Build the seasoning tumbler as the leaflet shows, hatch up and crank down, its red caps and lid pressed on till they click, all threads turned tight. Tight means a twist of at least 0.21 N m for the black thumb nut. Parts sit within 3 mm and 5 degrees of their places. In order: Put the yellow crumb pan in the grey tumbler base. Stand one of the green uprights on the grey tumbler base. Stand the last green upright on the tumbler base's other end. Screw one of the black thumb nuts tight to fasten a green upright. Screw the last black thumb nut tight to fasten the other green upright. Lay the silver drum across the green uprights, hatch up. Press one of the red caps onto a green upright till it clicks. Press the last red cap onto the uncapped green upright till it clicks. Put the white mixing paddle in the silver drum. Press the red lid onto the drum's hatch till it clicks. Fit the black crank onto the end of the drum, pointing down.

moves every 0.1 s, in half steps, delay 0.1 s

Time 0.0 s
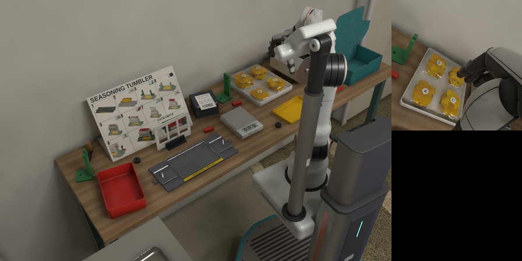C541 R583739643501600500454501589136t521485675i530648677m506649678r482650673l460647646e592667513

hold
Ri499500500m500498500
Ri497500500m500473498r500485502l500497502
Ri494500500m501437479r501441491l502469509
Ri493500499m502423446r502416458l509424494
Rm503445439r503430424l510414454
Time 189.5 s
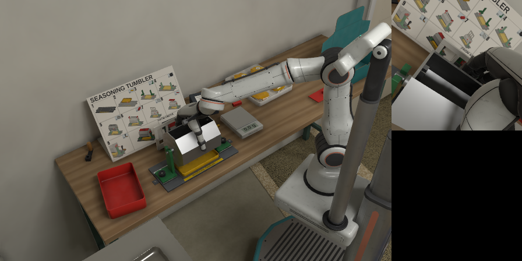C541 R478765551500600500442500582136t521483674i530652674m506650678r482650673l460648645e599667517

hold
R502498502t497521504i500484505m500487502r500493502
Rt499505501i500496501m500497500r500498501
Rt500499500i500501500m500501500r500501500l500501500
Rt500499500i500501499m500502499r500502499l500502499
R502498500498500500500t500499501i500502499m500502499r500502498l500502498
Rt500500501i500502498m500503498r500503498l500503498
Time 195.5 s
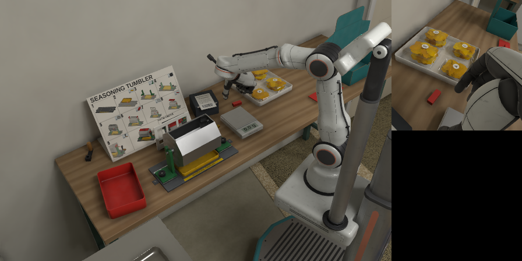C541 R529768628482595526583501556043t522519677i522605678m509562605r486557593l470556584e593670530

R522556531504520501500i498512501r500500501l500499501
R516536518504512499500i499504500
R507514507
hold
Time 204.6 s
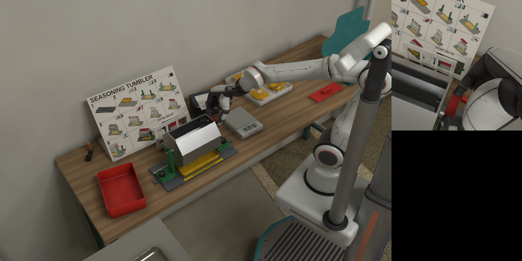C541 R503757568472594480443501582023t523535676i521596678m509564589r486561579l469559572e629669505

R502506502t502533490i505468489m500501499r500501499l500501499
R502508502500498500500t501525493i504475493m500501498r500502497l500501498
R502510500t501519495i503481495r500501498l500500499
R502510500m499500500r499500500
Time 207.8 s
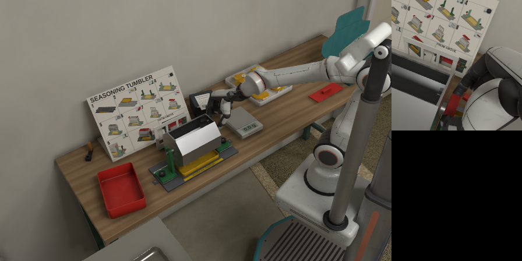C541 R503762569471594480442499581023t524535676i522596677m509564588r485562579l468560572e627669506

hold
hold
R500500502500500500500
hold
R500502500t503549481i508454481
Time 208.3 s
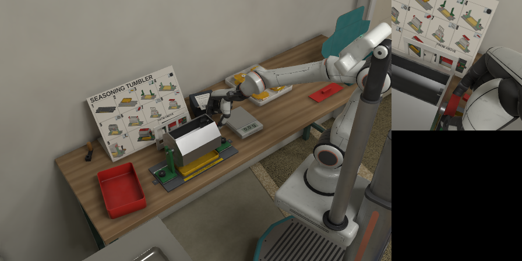C541 R503762569471594480442499581023t524535676i521596677m509564588r485562579l468560572e627669506

hold
R500500500
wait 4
Rt501526493i504475493
Rt499500500i500499500
Rt500499500i500501500
Rt500499500i500501500
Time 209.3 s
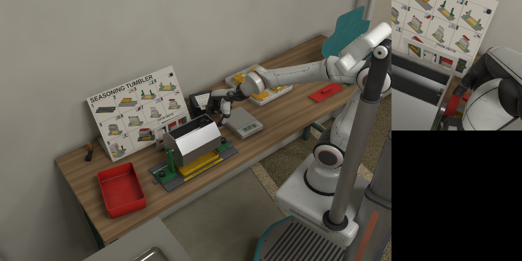C541 R503762569471594481442499581027t523533677i521597678m509564588r485562579l468560572e627669506

Rt500499500i500502500
R502500502t500498500i500502500r501500500l499500500
Rt499495500i500505500m500499506r501497504l500498505
Rt498497500m500497510r500498504l500499505
Rt498499500i500502500m500497511r500497509l502498505
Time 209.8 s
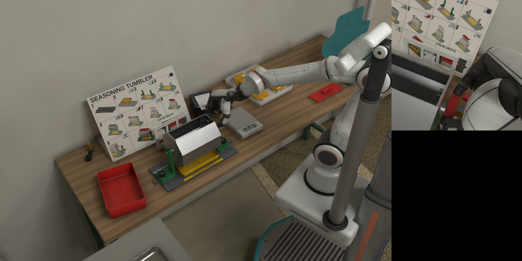C541 R503762569471594480442499581032t523529677i521602678m509563592r486560581l468558574e627669506

Rt499501500m500500509r499499506l502497505
R502496500t499497500i500504500m500500503r500499504l502497505
R506490501500500498500t500497500m500500503r500500503l500501504
R508476503499498496500m500500503r500500503l501500503
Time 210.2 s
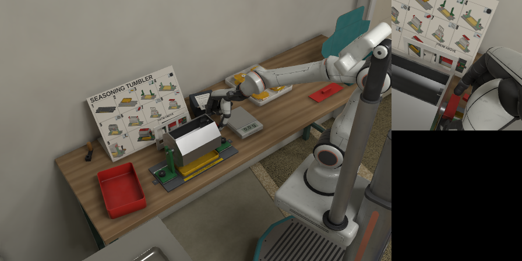C541 R503761569471594480442499581034t521527677i521605678m509561601r486558588l470555581e628669505

R509460505501492496500r500500503l501500503
R503450512505484495500m500501502r500500503
R499450522511474491500r500499502
R494464535515468490500m500501501r500499502
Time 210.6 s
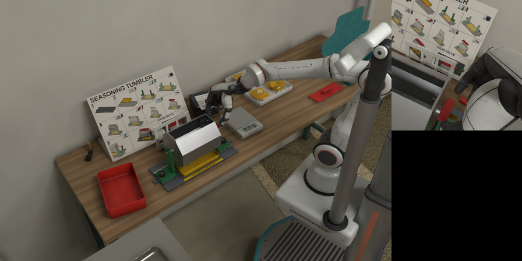C541 R504753571477595481435499576037t522526677i521607678m509561605r486558592l470556584e627669505

R489488542515466492500
R487506544520464496500
R487512544522462497500
R489514542524462497500
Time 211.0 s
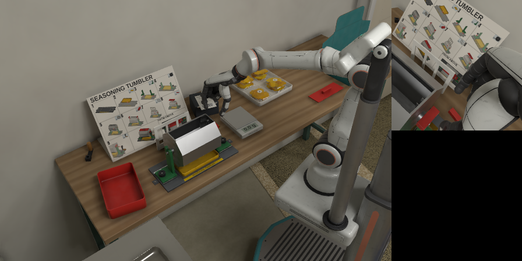C541 R502751580487599489417495555037t522526677i521607678m509562605r486557594l470556584e619667510

R491518541528462496500
R491524539528460494500
R491530539525458491500
R493540537525456489500
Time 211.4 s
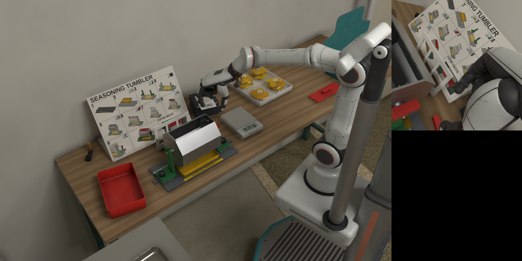C541 R500755589491600503405491530037t522526677i521607678m509562605r486557594l470556584e613667514

R494546535525454489500
R494550531523452491500
R496554529519454494500
R499552526518460498500
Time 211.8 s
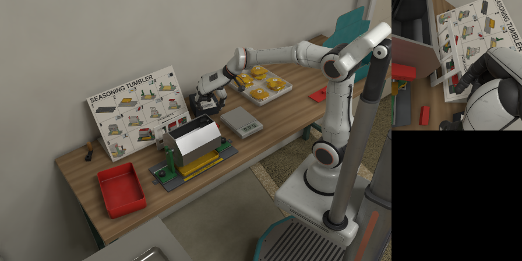C541 R498766598496598521401498489037t522526677i521607678m509562605r486557594l470556584e601668526

R501550522514466500500
R500542518512474502500
R502536516510482503500
R503526510506488503500
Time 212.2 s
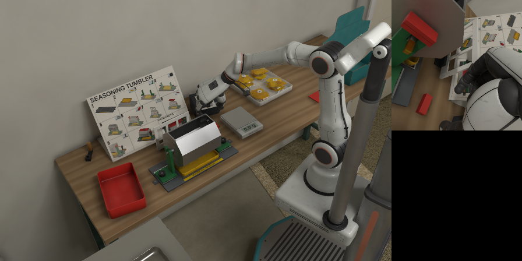C541 R498777603490595529406501466037t522526677i521607678m509562605r486557594l470556584e596669532

R502512504
hold
hold
hold
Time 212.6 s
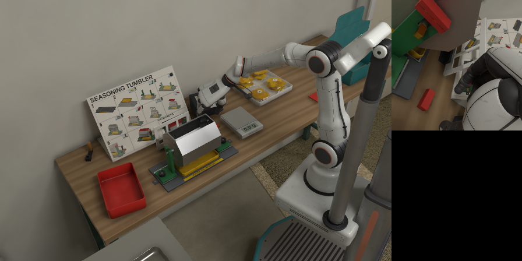C541 R498779604488594530407500462037t522526677i521607678m509562605r486557594l470556584e596670533

hold
hold
R502496498
hold
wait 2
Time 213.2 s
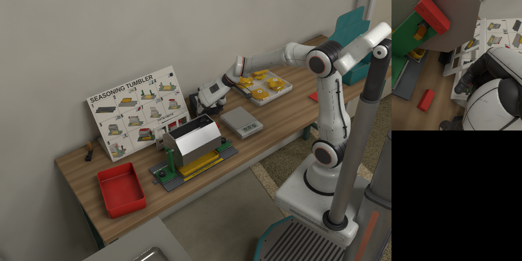C541 R498779604488594531407500463037t522526677i521607678m509562605r486557594l470556584e596670533

R500516486500498500500
R496534472500496500500
R497546474
R498548484500498500500
R501544492
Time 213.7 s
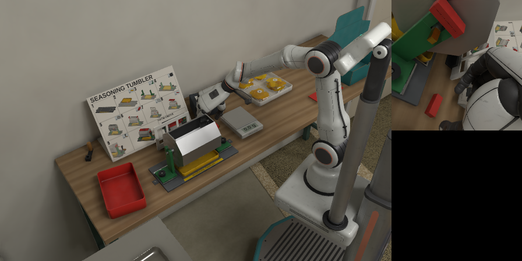C541 R497787600488595530408501461037t522526677i521607678m509562605r486557594l470556584e594670534

R501538496
R502526498
R502518500
R502508500
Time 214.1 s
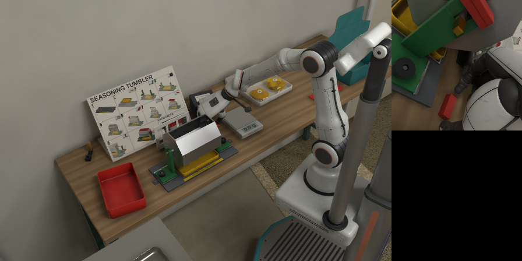C541 R497795599488595530408501460037t522526677i521607678m509562605r486557594l470556584e591671537

hold
hold
Rt499502500i500498500
R502502500t500505500i501496500r500500499
R502506500t501516497i502486498m500500497r500501497l500500498
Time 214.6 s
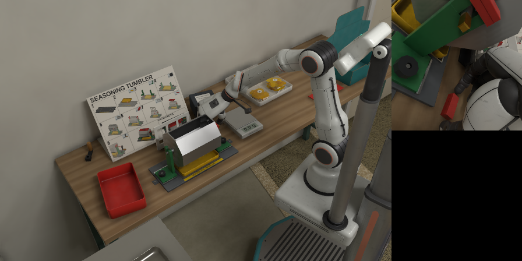C541 R497795599487595530408500460037t521526677i521607678m509562605r486557594l470556584e591672537

R502508500t500504500i500497500m499500500r499500500l500500501
R502498498t500497500i499503500m500500501r500500501l500500501
Rt500492501i499506501
hold
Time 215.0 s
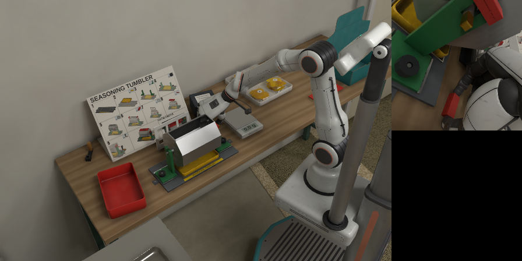C541 R497796599487595530408501460028t521532676i522602678m508562605r486557593l470556585e591672537

Rt500499500i500501500
hold
Ri500499500
Rt500504500i500498500
Rt500505500i500496500
Ri500496500
